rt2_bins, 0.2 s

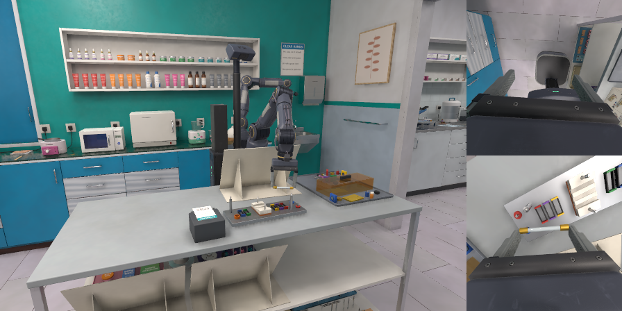R -13 -711 122, -5 -5 -100, -96 27 4, 91. L 419 151 385, 0 0 -100, 0 -100 0, 110. Base. Camera -527 -1747 537, 25 94 -23, 97 -26 -1

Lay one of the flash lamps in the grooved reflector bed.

0 93 116 127 132 127 151 55 128 128 128 128 128 128 0 128 128 128
